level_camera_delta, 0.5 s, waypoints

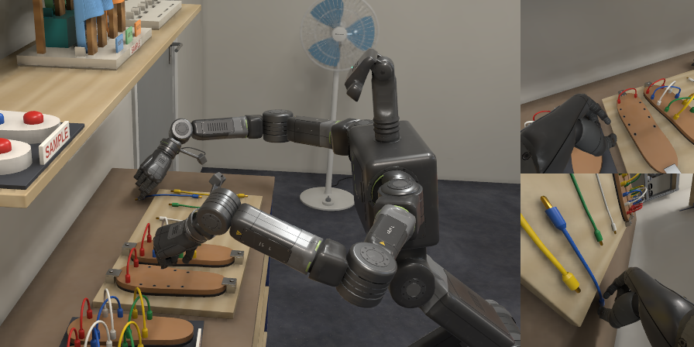R -326 890 2052, -56 83 5, -8 0 -100, 8, tips 15 30 125, 15 63 126, 7 44 68, -10 41 61, -22 40 55. L -155 761 1416, 5 88 47, 99 0 -10, 9, tips 15 -29 124, 15 -64 125, 6 -43 74, -10 -40 66, -22 -39 59. Base. Camera 911, 1 37 93, 100 -3 0

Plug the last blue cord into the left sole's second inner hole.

R501504500501500509499t500501500i500500499m499500505r500499505l501499504 L500500500t500500500i500500500m500500499r500500500l500500500 B500500500
